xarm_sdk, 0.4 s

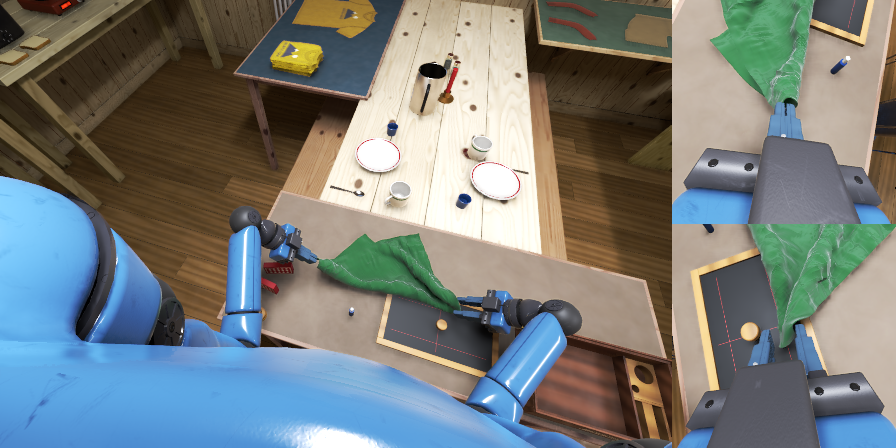R 396 -252 69, 10 66 -74, 99 -14 0, 30. L 396 189 111, 9 -66 -75, -99 -14 0, 1. Base. Camera 95 20 867, 49 15 -86, 29 -96 0
right.set_servo_cartesian([396.2, -251.8, 68.6, 179.9, -41.9, 81.9])
right.set_gripper_position(270)
left.set_servo_cartesian([396.3, 188.8, 111.1, 179.9, -41.6, -81.9])
left.set_gripper_position(9)
base.move(0.0, 0.0, 0.0)

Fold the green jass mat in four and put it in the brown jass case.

right.set_servo_cartesian([421.6, -250.0, 93.4, 181.1, -37.4, 80.0])
right.set_gripper_position(379)
left.set_servo_cartesian([396.3, 188.6, 111.3, 179.9, -41.6, -81.9])
left.set_gripper_position(2)
